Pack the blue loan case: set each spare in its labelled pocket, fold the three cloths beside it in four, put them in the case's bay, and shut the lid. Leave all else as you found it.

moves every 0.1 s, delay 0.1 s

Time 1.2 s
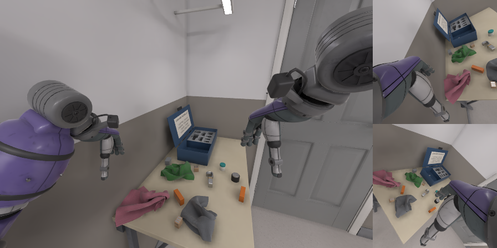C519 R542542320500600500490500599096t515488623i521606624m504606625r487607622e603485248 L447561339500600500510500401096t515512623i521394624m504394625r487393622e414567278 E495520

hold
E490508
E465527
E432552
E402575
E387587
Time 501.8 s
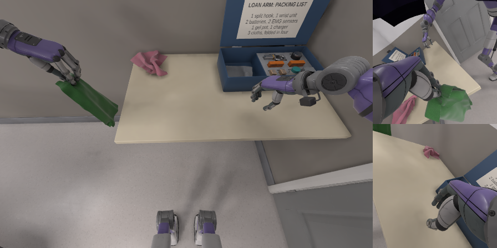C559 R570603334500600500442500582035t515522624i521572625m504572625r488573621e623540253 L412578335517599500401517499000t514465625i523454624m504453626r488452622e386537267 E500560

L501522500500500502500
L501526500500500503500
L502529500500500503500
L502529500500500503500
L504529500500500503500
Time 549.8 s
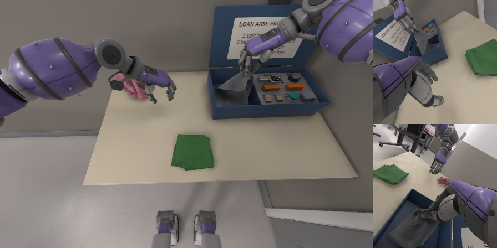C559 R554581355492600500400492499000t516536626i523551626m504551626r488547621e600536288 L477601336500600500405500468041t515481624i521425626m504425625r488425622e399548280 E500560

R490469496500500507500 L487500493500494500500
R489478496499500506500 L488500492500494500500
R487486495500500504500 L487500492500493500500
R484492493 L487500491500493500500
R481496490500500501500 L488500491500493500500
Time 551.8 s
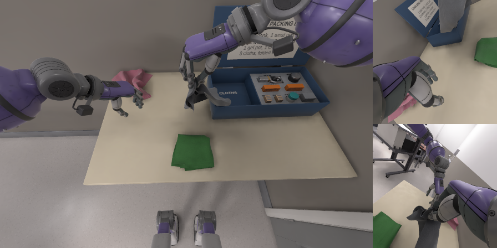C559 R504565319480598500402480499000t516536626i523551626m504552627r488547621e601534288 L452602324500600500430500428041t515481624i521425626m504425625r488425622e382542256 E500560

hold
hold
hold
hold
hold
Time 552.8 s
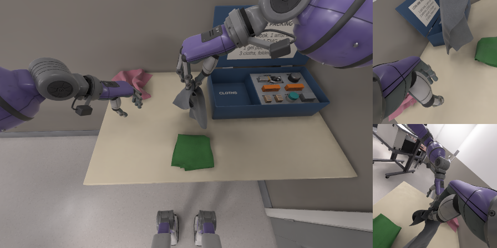C559 R503565319479598500402479499000t516536626i523551626m504552627r488547621e601534287 L452601324500600500430500429041t515481624i521425626m504425625r488425622e382542256 E500560

hold
hold
hold
hold
hold
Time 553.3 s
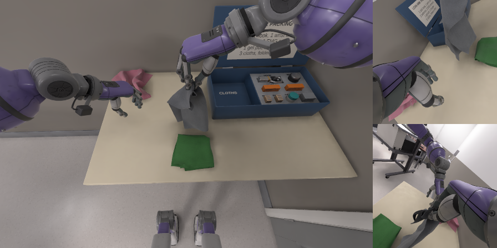C559 R503565319479598500402479499000t516536626i523551626m504552627r488547621e601534287 L452601324500600500430500429041t515481624i521425626m504425625r488425622e382542256 E500560

hold
hold
hold
hold
hold
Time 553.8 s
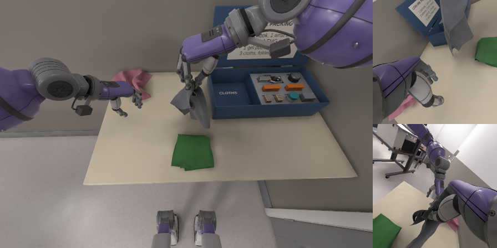C559 R503565319479598500402479499000t516536626i523551626m504552627r488547621e601534287 L452601324500600500430500429041t515481624i521425626m504425625r488425622e382542256 E500560

hold
hold
hold
hold
hold
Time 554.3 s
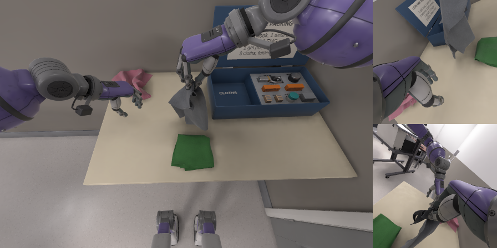C559 R503565319479598500402479499000t516536626i523551626m504552627r488547621e601534287 L452601324500600500430500429041t515481624i521425626m504425625r488425622e382542256 E500560

hold
hold
hold
hold
hold
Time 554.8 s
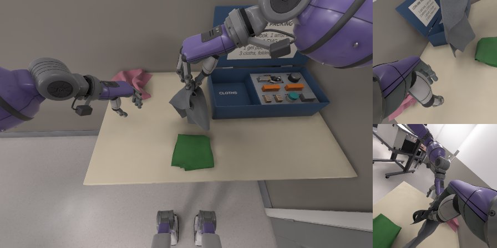C559 R503565319479598500402479499000t516536626i523551626m504552627r488547621e601534287 L452601324500600500430500429041t515481624i521425626m504425625r488425622e382542256 E500560

hold
hold
hold
hold
hold
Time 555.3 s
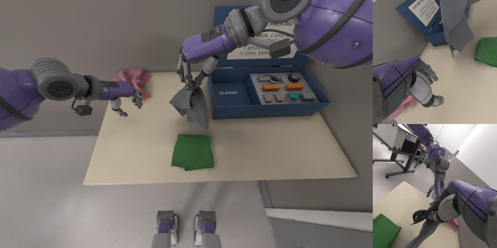C559 R503565319479598500402479499000t516536626i523551626m504552627r488547621e601534287 L452601324500600500430500429041t515481624i521425626m504425625r488425622e382542256 E500560

hold
hold
hold
hold
hold
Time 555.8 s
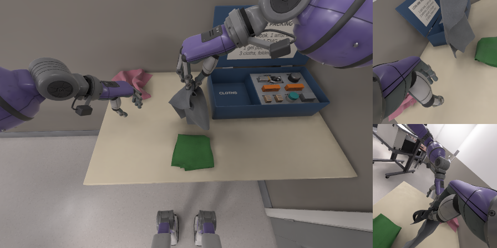C559 R503565319479598500402479499000t516536626i523551626m504552627r488547621e601534287 L452601324500600500430500429041t515481624i521425626m504425625r488425622e382542256 E500560

hold
hold
hold
hold
hold
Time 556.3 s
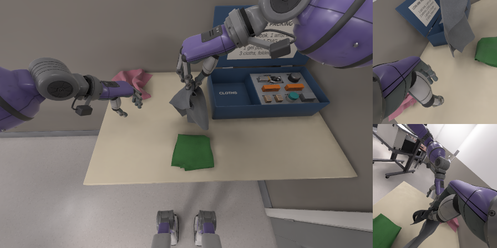C559 R503565319479598500402479499000t516536626i523551626m504552627r488547621e601534287 L452601324500600500430500429041t515481624i521425626m504425625r488425622e382542256 E500560

hold
hold
hold
hold
hold
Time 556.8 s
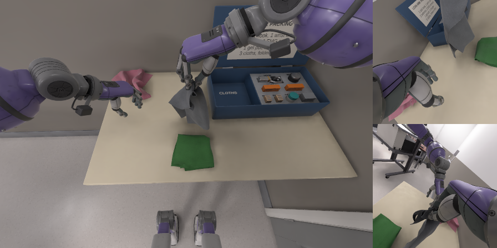C559 R503565319479598500402479499000t516536626i523551626m504552627r488547621e601534287 L452601324500600500430500429041t515481624i521425626m504425625r488425622e382542256 E500560

hold
hold
hold
hold
hold
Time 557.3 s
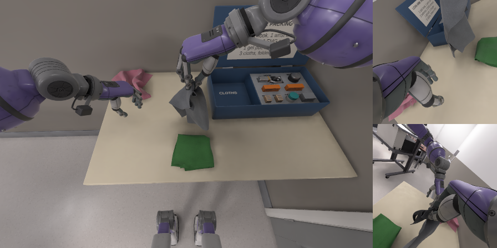C559 R503565319479598500402479499000t516536626i523551626m504552627r488547621e601534287 L452601324500600500430500429041t515481624i521425626m504425625r488425622e382542256 E500560

hold
hold
R500498500
R500487500500500502500
R500476500500500503500
R500482500500500502500
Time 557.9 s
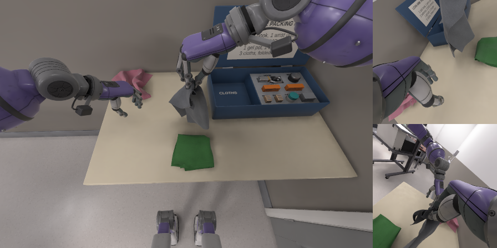C559 R503562319477597500403477499000t516536626i523551626m504552627r488547621e602532287 L452601324500600500430500429041t515481624i521425626m504425625r488425622e382542256 E500560

R500493500500500501500
R500499500
hold
hold
hold
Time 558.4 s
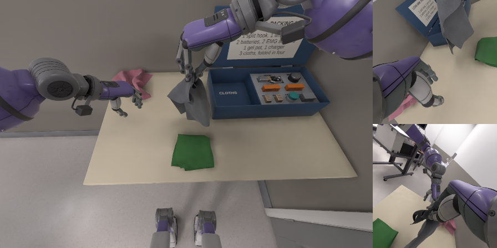C559 R503558319476597500403476499000t516536626i523551626m504552627r488547621e602532287 L452601324500600500430500429041t515481624i521425626m504425625r488425622e382542256 E500560

B497502500
B491506500
L499500499 B484512500
B476518501
B469524501
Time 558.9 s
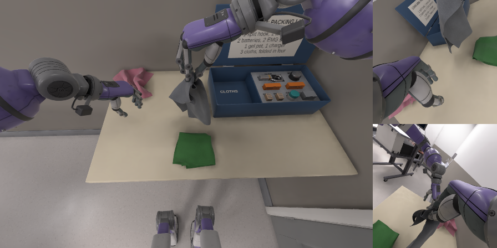C560 R503558319476597500403476499000t516536626i523551626m504552627r488547621e600532286 L452602324500600500430500429041t515481624i521425626m504425625r488425622e380542254 E500560

B463528501
B459532500
B455534500
B453535501
B452536501
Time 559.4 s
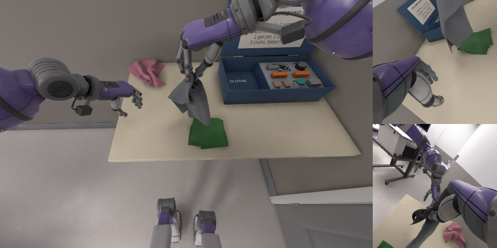C559 R503558319476597500403476499000t516536626i523551626m504552627r488547621e600532285 L452602324500600500430500429041t515481624i521425626m504425625r488425622e380542253 E500560

B452537501
B453536501
B457533501
B462529501
B467525500
